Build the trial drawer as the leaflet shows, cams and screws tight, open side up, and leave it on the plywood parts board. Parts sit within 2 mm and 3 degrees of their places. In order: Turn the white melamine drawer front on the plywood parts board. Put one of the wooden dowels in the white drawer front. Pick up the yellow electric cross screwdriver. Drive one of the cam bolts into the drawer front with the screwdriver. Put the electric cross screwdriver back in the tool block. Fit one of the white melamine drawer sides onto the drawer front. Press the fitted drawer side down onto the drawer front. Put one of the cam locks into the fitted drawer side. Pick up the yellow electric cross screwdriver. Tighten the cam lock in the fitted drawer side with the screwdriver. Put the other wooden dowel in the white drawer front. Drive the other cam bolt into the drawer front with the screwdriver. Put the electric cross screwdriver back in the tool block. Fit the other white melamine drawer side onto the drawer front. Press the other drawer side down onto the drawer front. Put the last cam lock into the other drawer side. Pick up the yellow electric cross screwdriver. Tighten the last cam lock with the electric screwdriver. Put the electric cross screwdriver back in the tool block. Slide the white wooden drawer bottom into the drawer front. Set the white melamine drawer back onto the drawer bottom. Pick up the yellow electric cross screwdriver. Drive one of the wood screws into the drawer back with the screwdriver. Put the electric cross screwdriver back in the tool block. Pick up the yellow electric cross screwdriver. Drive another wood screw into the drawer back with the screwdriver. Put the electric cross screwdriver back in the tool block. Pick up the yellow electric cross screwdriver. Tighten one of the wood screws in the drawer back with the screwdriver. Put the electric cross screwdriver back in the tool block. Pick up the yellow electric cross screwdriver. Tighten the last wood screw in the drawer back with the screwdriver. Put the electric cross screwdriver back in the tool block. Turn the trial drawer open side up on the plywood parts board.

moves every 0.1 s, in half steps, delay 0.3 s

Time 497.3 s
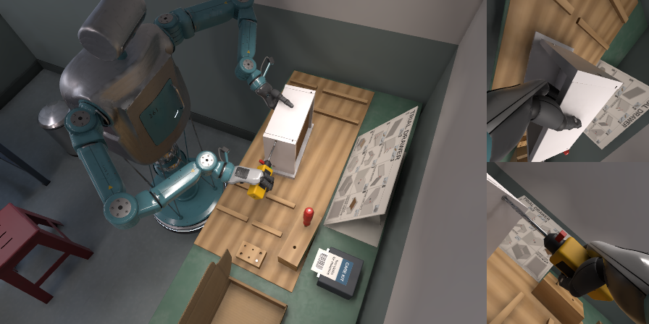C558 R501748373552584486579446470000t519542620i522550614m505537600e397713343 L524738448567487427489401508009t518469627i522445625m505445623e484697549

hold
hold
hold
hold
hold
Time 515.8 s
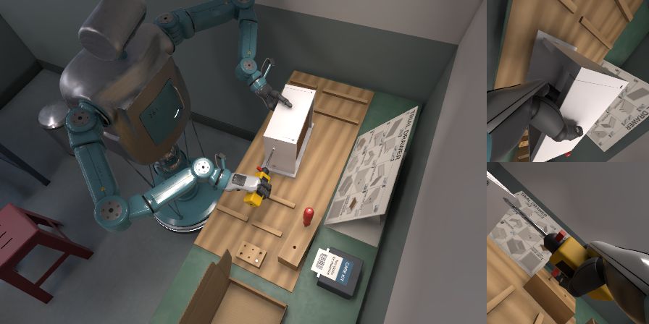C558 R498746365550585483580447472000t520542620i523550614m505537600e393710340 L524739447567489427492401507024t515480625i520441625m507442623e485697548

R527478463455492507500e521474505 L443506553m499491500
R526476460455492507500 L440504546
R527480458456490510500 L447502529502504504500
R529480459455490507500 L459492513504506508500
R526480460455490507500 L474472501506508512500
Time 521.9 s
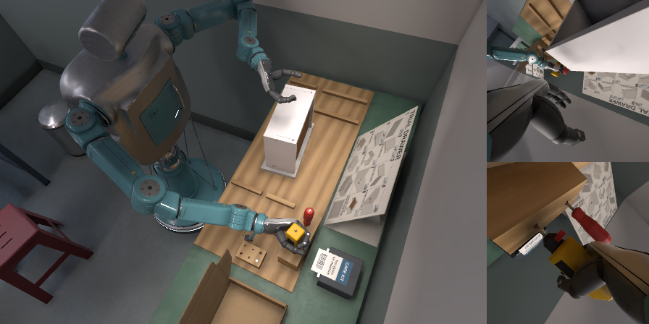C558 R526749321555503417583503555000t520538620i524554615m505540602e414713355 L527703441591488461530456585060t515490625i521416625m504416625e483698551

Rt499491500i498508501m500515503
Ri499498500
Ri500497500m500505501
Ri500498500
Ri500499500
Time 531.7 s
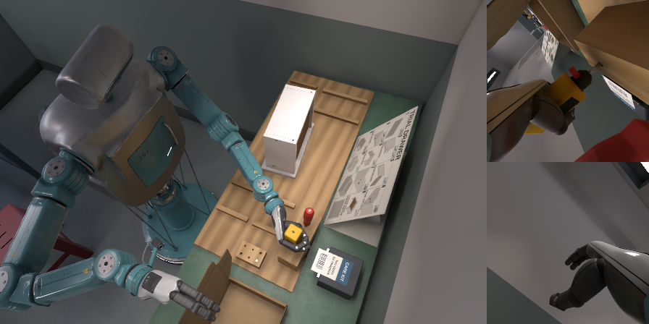C558 R469679273577550461545413477066t515506624i521587625m504587625e350692288 L530748327591500458542500591000t521449613i521442620m505458605e462739432

L497452500t504471466i499519489
L500430500t503472469i499521488
L502428501t503474473
L503428500t503475476
L504432501i500517490
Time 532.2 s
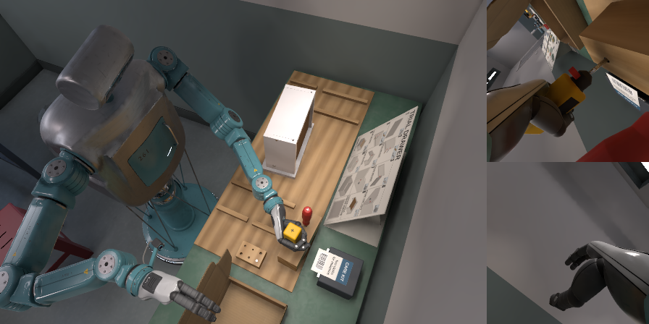C558 R469679273577550461545413477066t515506624i521587625m504587625e350692288 L529744327591500458542500591000t521446605i520443619m505459598e468736435

L502444501
L494458498500504503500
L460478487500520503500
L425492474500538503500
L404500466500548503500
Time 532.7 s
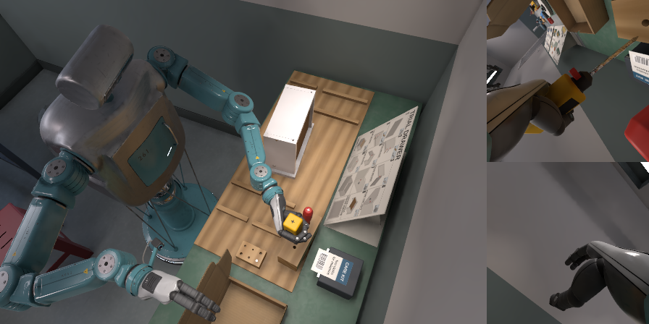C558 R469679273577550461545413477066t515506624i521587625m504587625e350692288 L530727327591499458542500591000t521445601i520446616m505459598e478722439

L404502466499550504500
L408514467499550504500
L414528468499548502500
L436544476499538502500
L457550484500526503500
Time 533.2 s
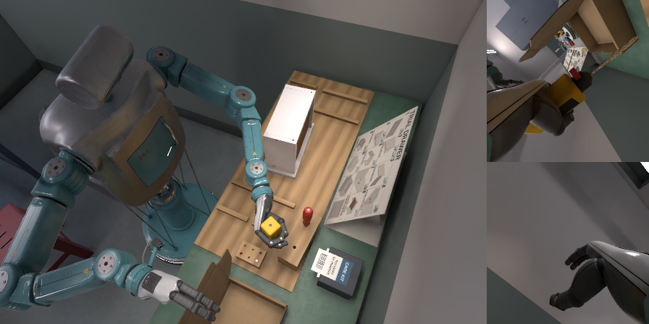C558 R469679273577550461545413477066t515506624i521587625m504587625e350692288 L511724320573501432568501573000t521445601i520446616m505459598e481718441

L480534493
hold
hold
hold
L500510500500502503500
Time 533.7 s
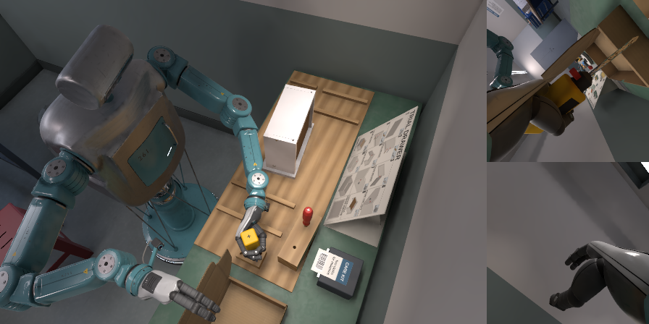C558 R469679273577550461545413477066t515506624i521587625m504587625e350692288 L495734313551501414586502551000t521445601i520446616m505459598e476724436

L500522503501502506500
L502526504501500508500
L502524504
L499516502500500503500
L501508498
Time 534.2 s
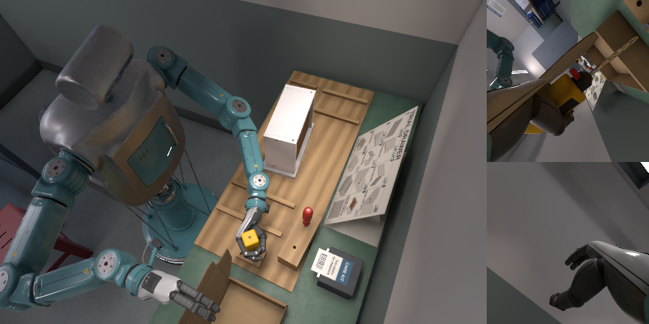C558 R469679273577550461545413477066t515506624i521587625m504587625e350692288 L495737314550503413587505550000t521445601i520446616m505459598e475725436

L500504497
hold
L498502499
L500502497
L500502497
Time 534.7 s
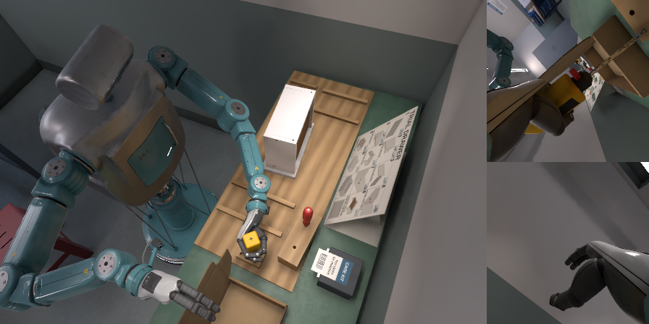C558 R469679273577550461545413477066t515506624i521587625m504587625e350692288 L495741314550503413586506550000t521445601i520446616m505459598e473728435

hold
L500502500
hold
hold
hold
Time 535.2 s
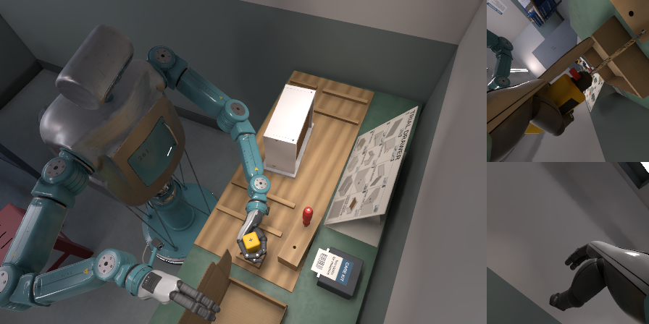C558 R469679273577550461545413477066t515506624i521587625m504587625e350692288 L495741313550504413586506550000t521445601i520446616m505459598e473727435

hold
L498502499
L498504499
hold
hold
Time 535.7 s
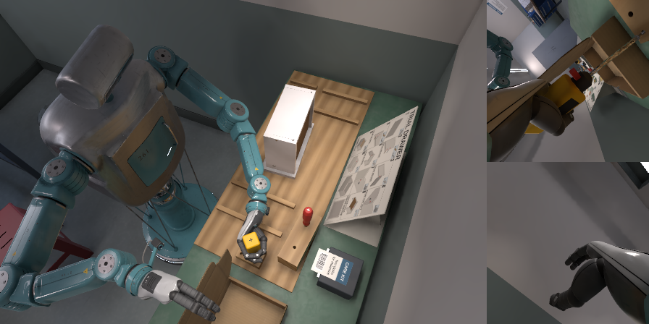C558 R469679273577550461545413477066t515506624i521587625m504587625e350692288 L495741313550504413586506550000t521445601i520446616m505459598e473727435

hold
hold
hold
hold
L502506501
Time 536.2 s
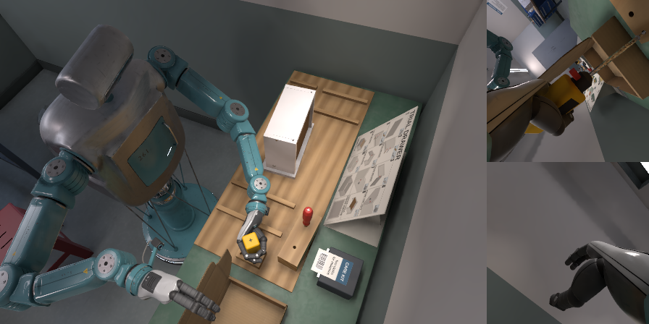C558 R469679273577550461545413477066t515506624i521587625m504587625e350692288 L495741313550504413586506550000t520445601i520446616m505459598e473727434

hold
L500506500
hold
hold
hold
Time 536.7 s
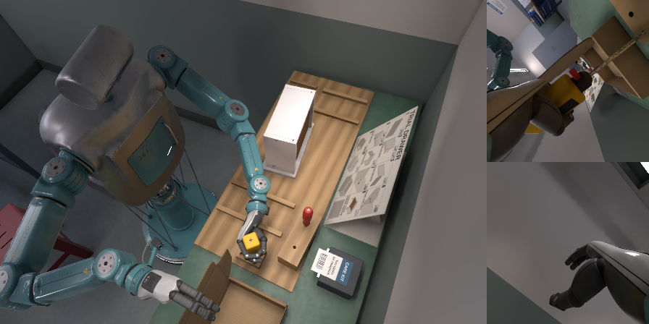C558 R469679274577550461545413477066t515506624i521587625m504587625e350692288 L495741313550504413586506550000t520445601i520446616m505459598e473727434

hold
hold
L500502500
L499500502
L500496503
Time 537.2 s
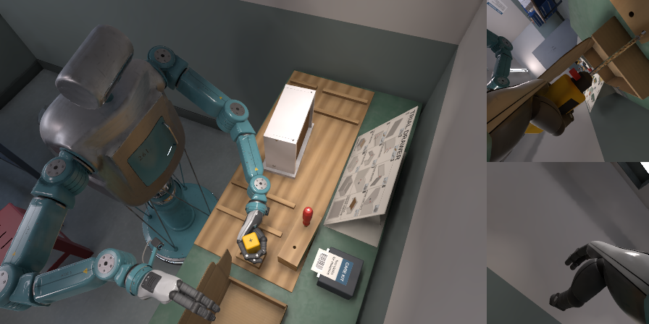C558 R469679274577550461545413477066t515506624i521587625m504587625e350692288 L495741313550504413586506550000t520445601i520446616m505459598e473727434

L500492500
L500486500
L498482499
L500482500
L500480500
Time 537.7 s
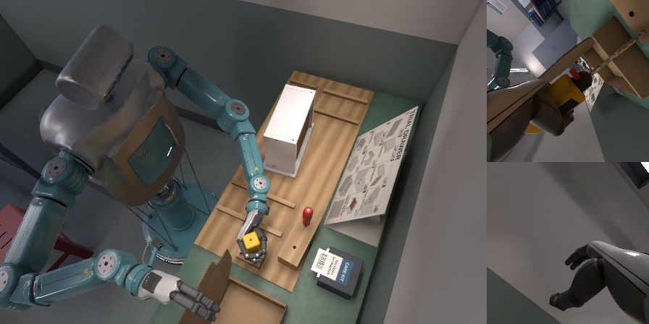C558 R469679273577550461545413477066t515506624i521587625m504587625e350692288 L495741313550504413586506550000t520445601i520446616m505459598e473727435

L502476501
L500472500
L500470500
L500472500
L499484502
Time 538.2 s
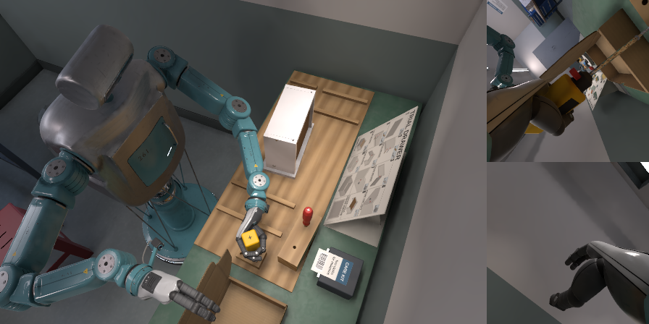C558 R469679273577550461545413477066t515506624i521587625m504587625e350692288 L495735313550504413586506550000t520445601i520446616m505459598e475725436

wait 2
L500498500
Ri500501500
Rt516508502i500510499m500505501
Rt544532494i502527493m500521501
Rt556557478i504544482m500542495
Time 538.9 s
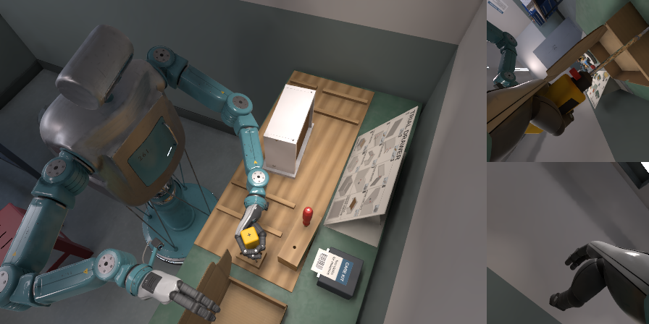C558 R469679273577550461545413477066t515506624i521587625m504587625e350692288 L495731313550503413586506550000t520445601i520446616m505459598e477722437

Rt539574460i504540479m500550485
Rt502572454i503527481m500540482
Rt486547468i502514487m500522486
Rt483524483i501505496m500510491
Rt492505499i498494506m500499501
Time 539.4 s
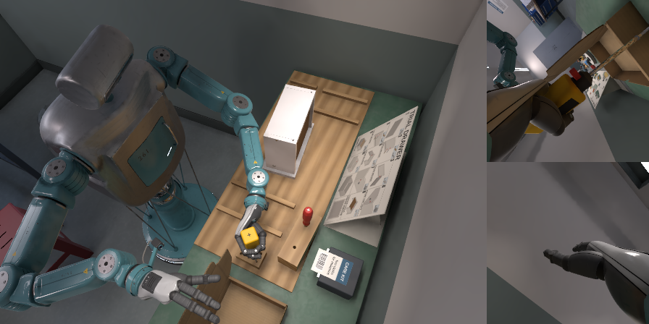C558 R469679273577550461545413477051t576568599i525632608m504634618e350692288 L495731313550503413586506550000t520445601i520446616m505459598e477722437

Rt496488509i491462525m499458518
Rt490472513i491430527m500411503
Rt478459509i494420516m502404467
Rt469455497i499439502m503437454
Rt475467495i501470496
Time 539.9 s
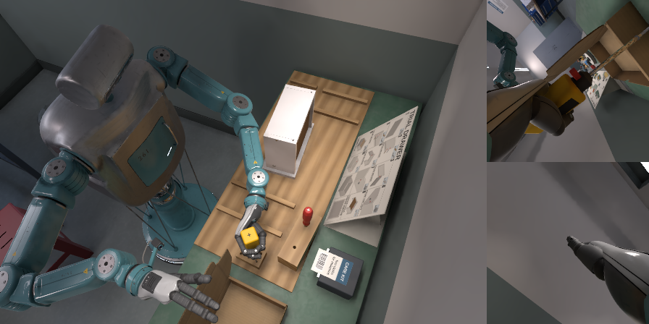C558 R469679273577550461545413477012t556597582i521621616m503626621e350692288 L495731313550503413586506550000t520445601i520446616m505459598e477722437

Rt485481495
Rt493492498m500499494
Rt498498497i500497499m500500495 L502494504500498503500
Rt498498497i500496499 L514470525497488510500
Rm500500498 L529448553493478520500
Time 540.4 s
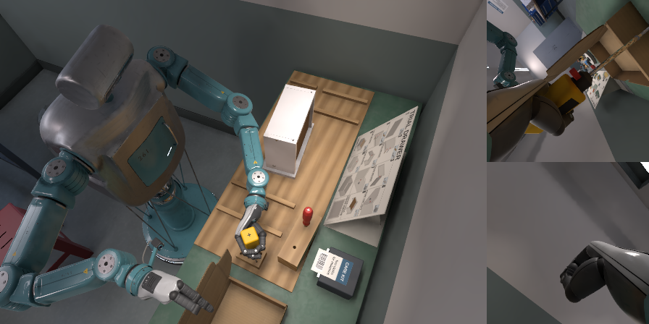C558 R469679273577550461545413477000t524547583i517550625m506543580e350692288 L495731313550503413586506550000t520445601i520446616m505459598e477722437

Rt498499499i500499500 L538448574489470526500
Ri500501500 L543462585486466530500
L544468586487464532500
L546468587487462532500
L546468587485462531500
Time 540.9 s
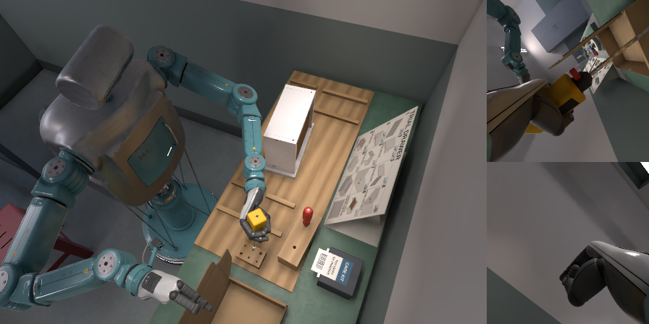C558 R469679274577550461545413477000t521544580i517547624m506543575e350692288 L502722326564507423574522563000t520445601i520446616m505459598e481722447

Ri500502501 L546470587485462531500e491528550
L549468586487462532500e494518543
L549468586487462532500e494512535
L549470586487462532500e497506532
L549470586486464534500e499500529
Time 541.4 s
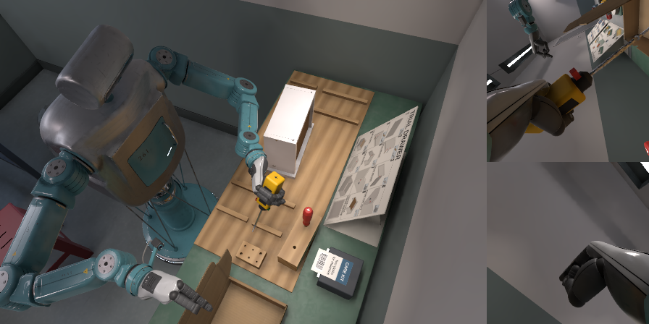C558 R469679273577550461545413477000t521544580i518546624m506543575e350692288 L515715350582520447539548578000t520445601i520446616m505459598e481731464

L548478591486468537500e500496534
L547486595487470540500e503492541
L548492598487474542500e504486550
L548494598486476544500e504482552
L547496600486476544500e502478553
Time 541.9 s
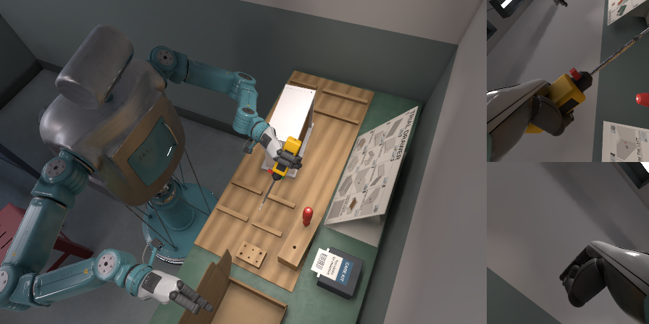C558 R469679273577550461545413477000t521544580i518548625m506543575e350692288 L528709375585542470496564577000t520445601i520446616m505459598e480732474

L546498601486478544500e500476554
L543498602483478544500e497476556
L539502604483478544500e494476557
L530504605480478542500e485480563
R501502508500500503500 L523510610477478540500
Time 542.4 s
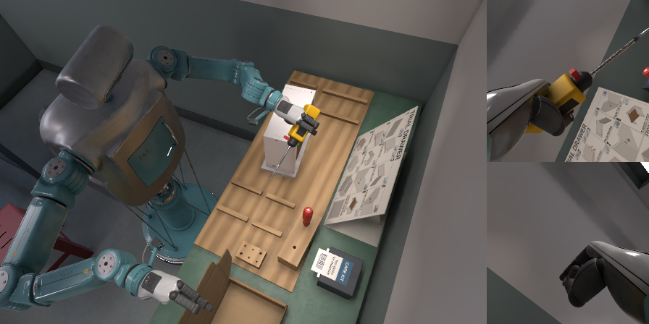C558 R469679273577550461545413477000t521544580i518548625m506543575e350692288 L539709402568570478455563563000t520445601i520446616m505459598e480727488

R515516548506500512500 L519512612475480539500
R528532591512500521500 L516516612477480540500
R536538614513500527500 L516516612477480540500
R537540617513500529500e588484501 L516516612475478539500
R536540614515500528500e597480508 L515514614475478539500
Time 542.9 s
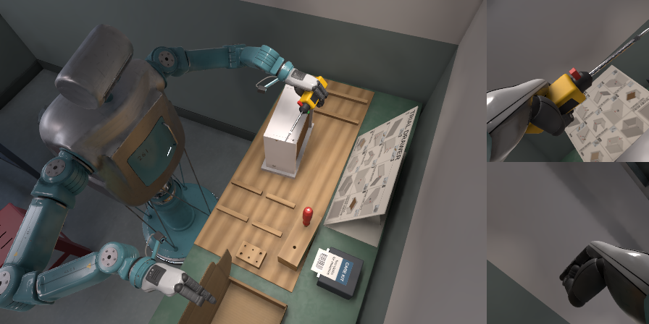C558 R471681280574555462549417475000t521544580i518548625m506543575e352691288 L545713431543586472423551539000t520445601i520446616m505459598e475723506

R536538614515500528500e600476515 L515516614475480539500
R536540614515500528500 L513518613480482535500
R536538614513500527500 L513524610487486528500
R536542614513500527500e609488543 L510536606501494516500
R537542613515498523500e600490549 L511546601513502502500
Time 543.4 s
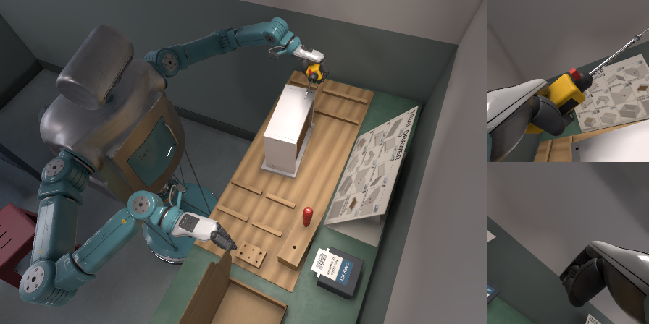C558 R480693311558576471568436465000t521544580i518548625m506543575e375688289 L548717461518588457404526513000t520445601i520446616m505459598e465716522

R535542613522494511500e581506545 L509550597521508495500
R531542611528490495500e563526540 L507550596525508493500
R528544609532486479500e543550529 L509550595526508491500
R528546609538482468500e531570522 L509552595525508493500
R528548609541482463500e527586527 L509554595525510493500
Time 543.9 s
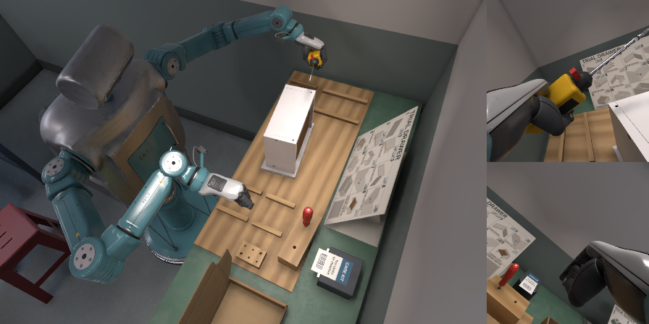C558 R489705343544588486579454459000t521544580i518548625m506543575e402685301 L551729488513592463403519514000t520445601i520446616m505459598e457715529

R530548610541482460500e526594536 L509552595525510493500
R530548610541482460500e523600546 L507548586523508495500
R530550610540482462500e519606556 L505540572521506495500
R531550608540482462500e513608568 L500522532512504497500
R532550606540484462500e507606579 L493504493
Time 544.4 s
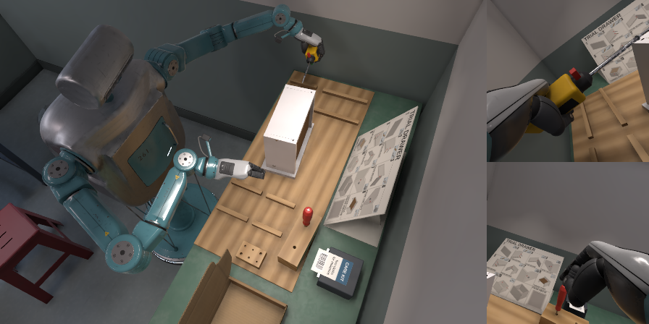C558 R498716373568570523571447453000t521544580i518548625m506543575e412704309 L553744515517597482406521526000t520445601i520446616m505459598e454719530

R526546595536484467500e503592581 L489496475
R520538578530488472500e499572573 L489498477
R512522545517492483500 L495496487
R504508515
R501502498
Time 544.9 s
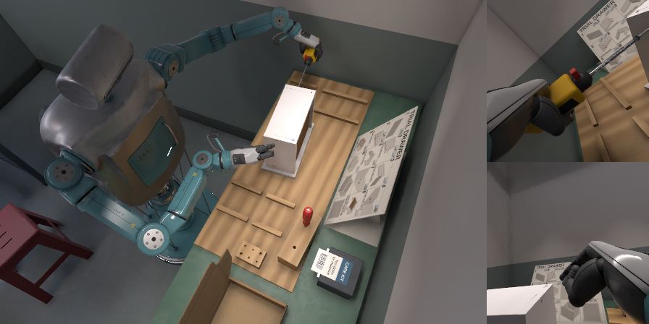C558 R506727402578533552561444444000t521544580i518548625m506543575e415730327 L552748518518598489407521530000t520445601i520446616m505459598e452720530

L498498499
hold
R500502500 L498498499
R500516500 L501494496498500499500
R500532503 L501494491
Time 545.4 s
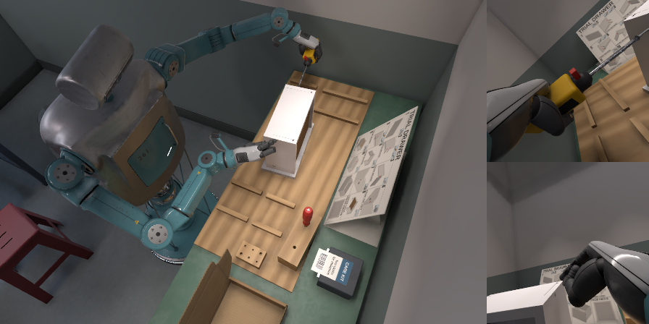C558 R507729406579526556560444442000t521544580i518548625m506543575e415736333 L552748517518598489407521530000t520445601i520446616m505459598e452721530

R499538504 L500494493
R499536504 L500496497499500502500
R501526508
R503518512e505502513
R505510511
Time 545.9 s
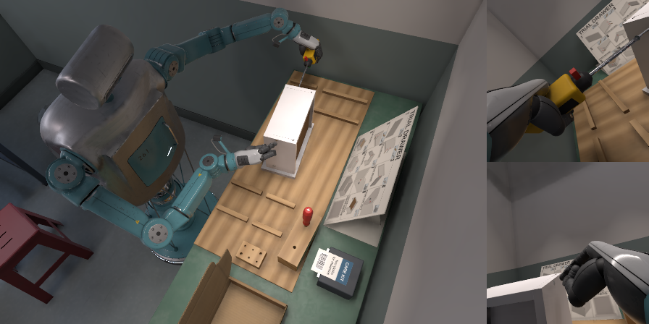C558 R507735407579526556560444442000t521544580i518548625m506543575e414738335 L552747516519598488407521530000t520445601i520446616m505459598e452721530

R505502511
R503500507
hold
hold
hold
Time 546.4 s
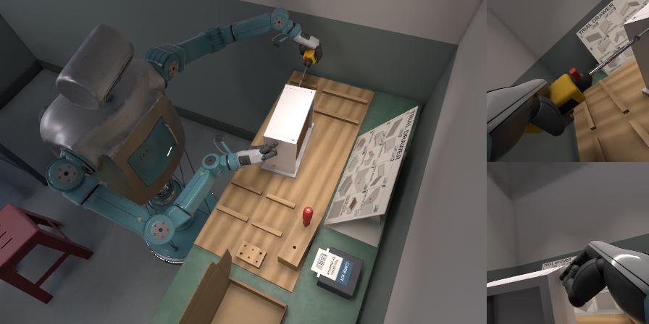C558 R508739410579526556559444442000t521544580i518548625m506543575e414740338 L552747516518598488407521530000t520445601i520446616m505459598e452721530

hold
hold
hold
R497500500
hold
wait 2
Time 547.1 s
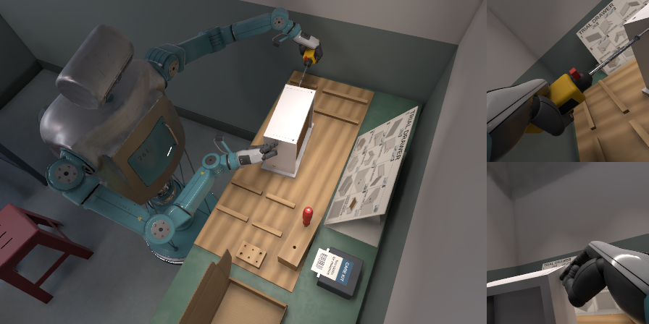C558 R508739410579526556560444442000t521544580i518548625m506543575e414740338 L552747516518598488407521530000t520445601i520446616m505459598e452721530

L500498497
hold
L498500496
L498500496
L499498494
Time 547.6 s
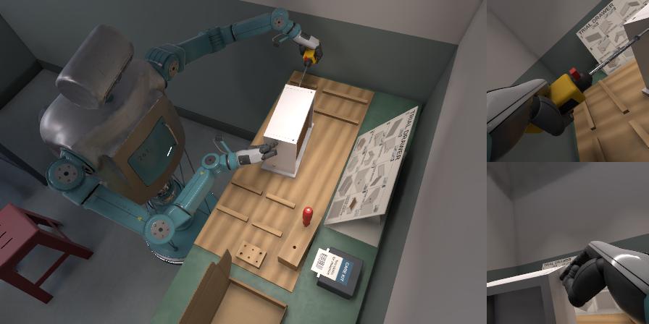C558 R508739410579526556560444442000t521544580i518548625m506543575e414740338 L552748516518598488407521530000t520445601i520446616m505459598e452721530

hold
L498496496
L496498492
L495498489
Ri499500500 L495498489
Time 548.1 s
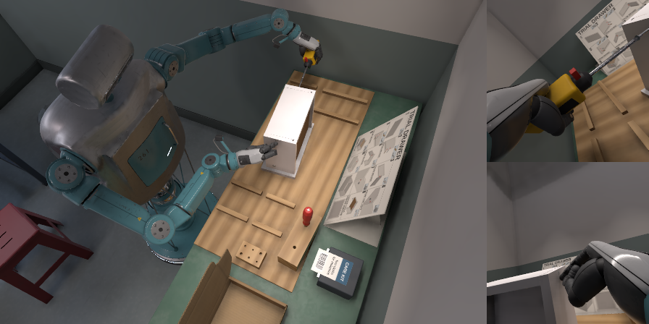C558 R508739410579526556560444442000t521544580i518548625m506543575e414740338 L552748515518598488407521530000t520445601i520446616m505459598e452721530

L495498487
L495500487
hold
hold
hold
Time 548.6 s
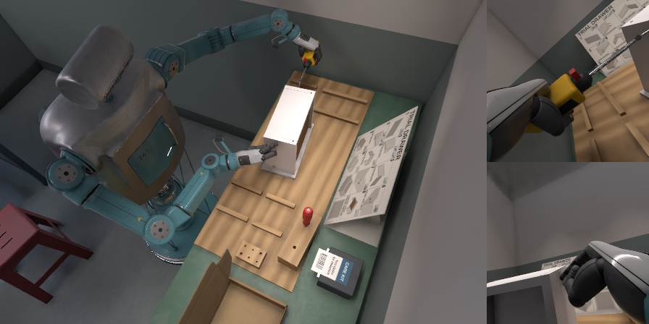C558 R508739409579526555559444442000t521544580i517548625m506543575e414740338 L551748513518598487407521529000t520445601i520446616m505459598e451722530

hold
hold
hold
Ri500498499
R501498508
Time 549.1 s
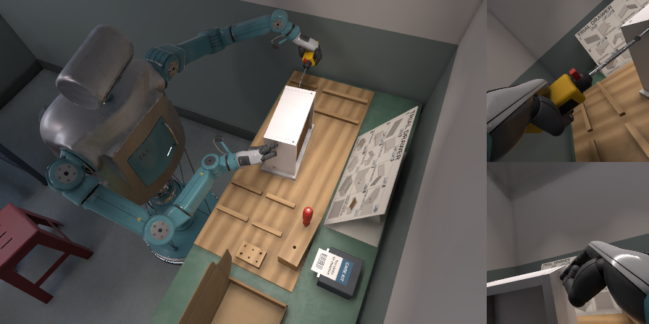C558 R508739409579526555559444442000t521544580i517549625m506543575e414740338 L551748513518598487407521529000t520445601i520446616m505458598e451722530

hold
Ri500499500
Ri499500500
Ri500499500
Ri500496499
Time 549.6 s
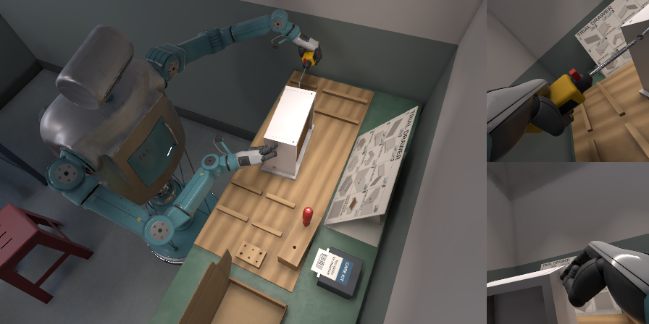C558 R508739408579526555559444442000t521544580i517549625m506543575e414740338 L551748513518598487407521530000t520445601i520446616m505458598e451722530

hold
hold
hold
Ri501496499
hold
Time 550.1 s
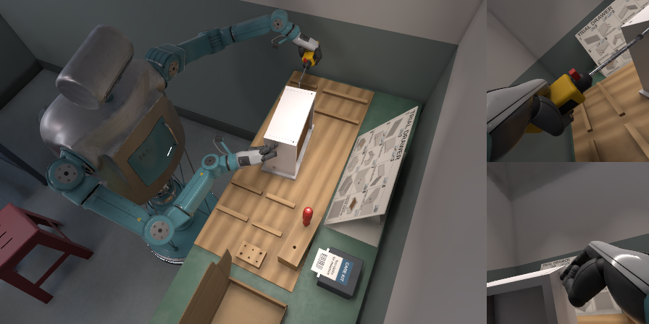C558 R508739408579526555559444442000t521544580i517549625m506543575e414740338 L551748513518597486407521529000t520445601i520446616m505458598e451722530

hold
hold
Ri500497499
hold
hold
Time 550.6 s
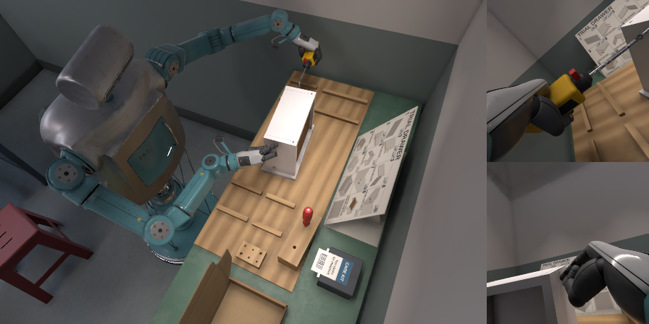C558 R508739408579526555559444442000t521544580i517548624m506543575e414740338 L551748513518597486407521529000t520445601i520446616m505458598e451722530

hold
hold
hold
hold
hold
